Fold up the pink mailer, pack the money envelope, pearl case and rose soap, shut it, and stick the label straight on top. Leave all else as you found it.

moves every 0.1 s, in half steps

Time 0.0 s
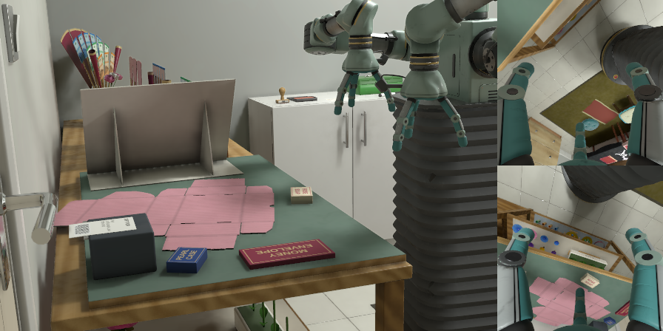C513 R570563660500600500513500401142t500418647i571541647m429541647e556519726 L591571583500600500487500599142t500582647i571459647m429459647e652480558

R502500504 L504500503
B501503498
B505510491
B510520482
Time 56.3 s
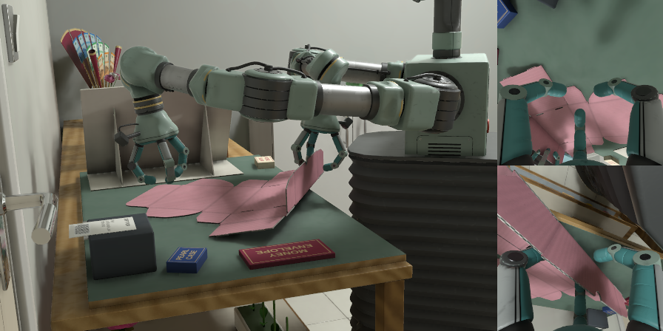C513 R535591615482598492513495401045t500468634i526515633m474515633e539537689 L454585568516599497402516514045t500531632i526485632m474485632e508538540

R506434485485510494500t500502499i500500499m500499500
R503450476476516490500i498499499m502499499
R499464469470520487500t500501499i502501501m498501501
R497474465466522484500
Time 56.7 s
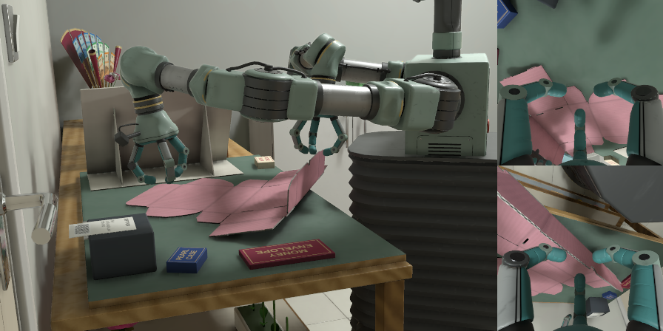C513 R535583610486597481504481402043t500470633i525514632m475514632e539536690 L454585568516599497402516514045t500531632i526485632m474485632e508538540

R496478463465524483500m498501501
R496480463465524483500
R496480463465524485500
R498482471470520487500
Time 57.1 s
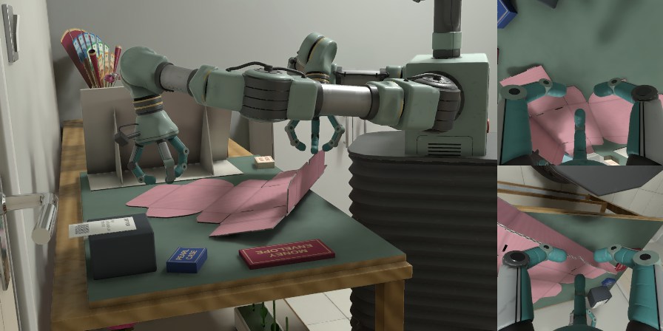C513 R534580604492593464488463408044t500470633i526515632m474515633e538545691 L454585568516599497402516514045t500531632i526485632m474485632e508538540

R499488482
R501492493491506496500
R502496499
hold
hold
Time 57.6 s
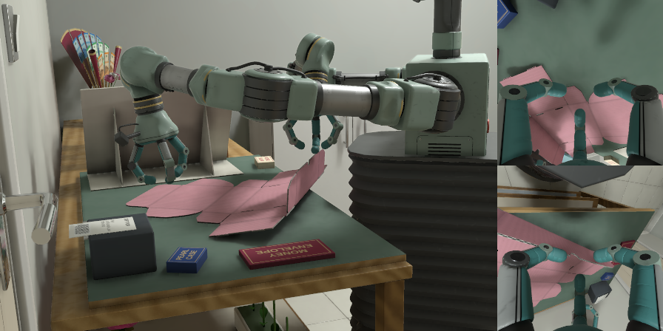C513 R534579602493591458483458411044t500470633i526515632m474515633e538549692 L454585568516599497402516514045t500531632i526485632m474485632e508538540

hold
hold
R504500500
hold
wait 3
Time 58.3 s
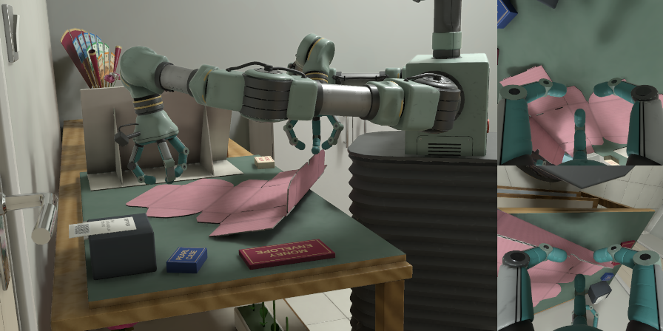C513 R534579602493591458483458411044t500470633i526515632m474515633e538550692 L454585568516599497402516514045t500531632i526485632m474485632e508538540

B502497499
B508490496
B517479492
L500498509500500500500 B526467488
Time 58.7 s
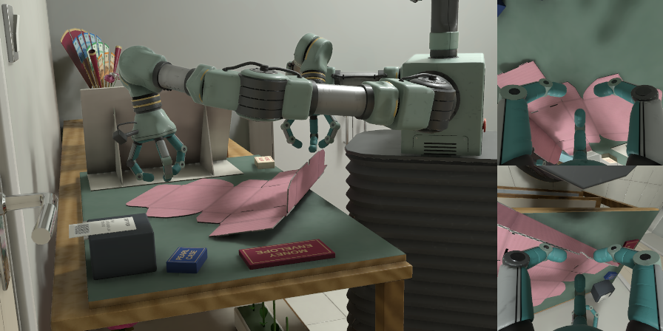C513 R532579609492591459482458411044t500470633i526515632m474515633e537550698 L451585576516599498403516515045t500531632i526485632m474485632e505538546

B533458484
B538452482
B539450481
B538450481
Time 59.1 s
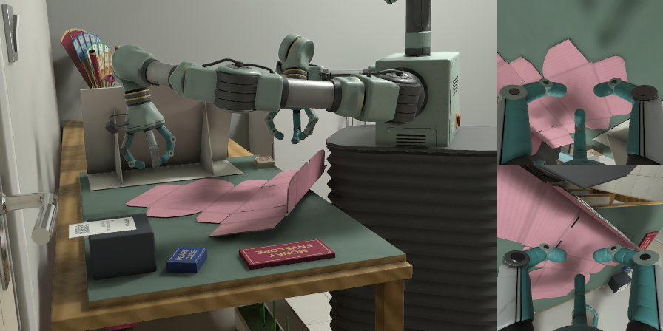C513 R523579639490591459477458412044t500470633i526515632m474515633e533550724 L441586610516599497404516520045t500531632i526485632m474485632e494538575

B535454482
B531461485
B524470488
B515481492
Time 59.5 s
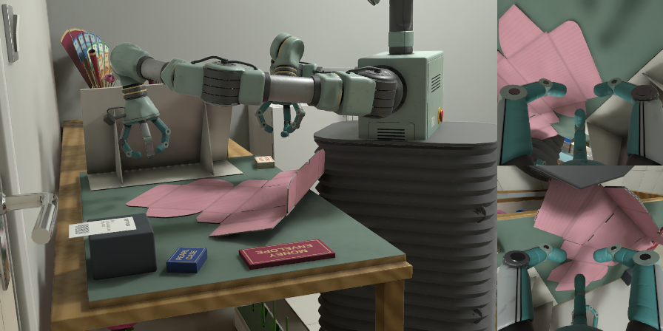C513 R518579661488590459474457413044t500470633i526515632m474515633e531549747 L434585636516599496404516524045t500531632i526485632m474485632e486538599

B506492497
hold
hold
hold
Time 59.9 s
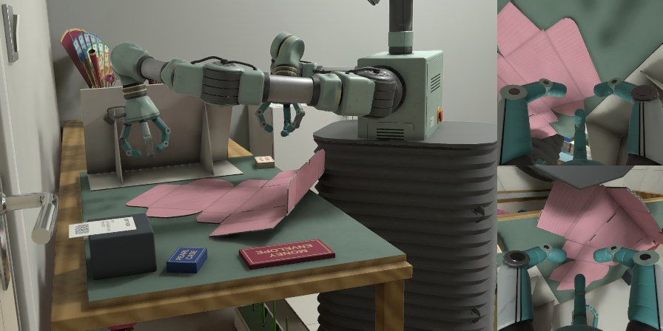C513 R518579660488591460474458413044t500470633i526515632m474515633e531549750 L434585636516599497404516524045t500531632i526485632m474485632e485538602

hold
hold
hold
hold
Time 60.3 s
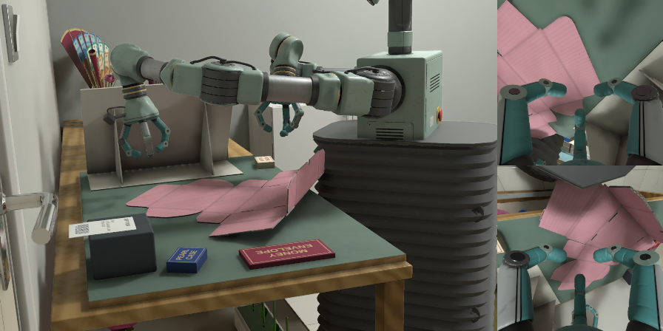C513 R518579662488591459474458413044t500470633i526515632m474515633e531550750 L434585637516599496404516525045t500531632i526485632m474485632e485538603

R504502498 L504498500
R503528501 L508500507501502502500
R505560504500502500500 L512504514500506504500
R506584503 L517508518500508504500
